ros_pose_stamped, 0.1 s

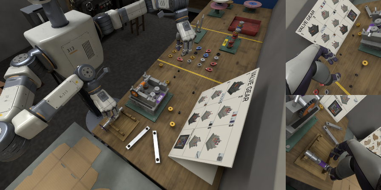R 423 -133 85, 1 -19 -98, 100 2 0, 27, tips 14 26 124, 24 68 125, 6 68 125, -10 40 66, -21 39 59. L 533 326 205, -1 0 -100, -88 47 0, 33, tips 15 -23 125, 24 -71 126, 6 -70 125, -10 -40 66, -22 -39 60. Camera 766 -271 657, -40 44 -80, 80 60 -6
right_pose: {position: {x: 0.4227, y: -0.1325, z: 0.0846}, orientation: {x: 0.696, y: 0.711, z: -0.068, w: 0.071}}
right_gripper: {position: 0.0267}
right_thumb: {thumb_x: 0.0144, thumb_y: 0.0261, thumb_z: 0.1244}
right_index: {index_x: 0.0239, index_y: 0.0680, index_z: 0.1252}
right_middle: {middle_x: 0.0062, middle_y: 0.0675, middle_z: 0.1251}
right_ring: {ring_x: -0.0097, ring_y: 0.0402, ring_z: 0.0658}
right_little: {little_x: -0.0211, little_y: 0.0390, little_z: 0.0593}
left_pose: {position: {x: 0.5334, y: 0.3263, z: 0.2052}, orientation: {x: 0.513, y: -0.859, z: 0.000, w: 0.004}}
left_gripper: {position: 0.0328}
left_thumb: {thumb_x: 0.0146, thumb_y: -0.0228, thumb_z: 0.1246}
left_index: {index_x: 0.0239, index_y: -0.0709, index_z: 0.1259}
left_middle: {middle_x: 0.0064, middle_y: -0.0703, middle_z: 0.1254}
left_ring: {ring_x: -0.0099, ring_y: -0.0399, ring_z: 0.0660}
left_little: {little_x: -0.0216, little_y: -0.0391, little_z: 0.0595}

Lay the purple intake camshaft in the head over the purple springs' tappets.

right_pose: {position: {x: 0.4177, y: -0.1305, z: 0.0737}, orientation: {x: 0.703, y: 0.704, z: -0.069, w: 0.072}}
right_gripper: {position: 0.0266}
right_thumb: {thumb_x: 0.0145, thumb_y: 0.0260, thumb_z: 0.1244}
right_index: {index_x: 0.0238, index_y: 0.0681, index_z: 0.1252}
right_middle: {middle_x: 0.0061, middle_y: 0.0668, middle_z: 0.1256}
right_ring: {ring_x: -0.0098, ring_y: 0.0402, ring_z: 0.0660}
right_little: {little_x: -0.0208, little_y: 0.0391, little_z: 0.0593}
left_pose: {position: {x: 0.5320, y: 0.3259, z: 0.2065}, orientation: {x: 0.514, y: -0.858, z: 0.000, w: 0.002}}
left_gripper: {position: 0.0330}
left_thumb: {thumb_x: 0.0147, thumb_y: -0.0227, thumb_z: 0.1246}
left_index: {index_x: 0.0239, index_y: -0.0708, index_z: 0.1258}
left_middle: {middle_x: 0.0064, middle_y: -0.0701, middle_z: 0.1254}
left_ring: {ring_x: -0.0100, ring_y: -0.0403, ring_z: 0.0655}
left_little: {little_x: -0.0210, little_y: -0.0393, little_z: 0.0589}
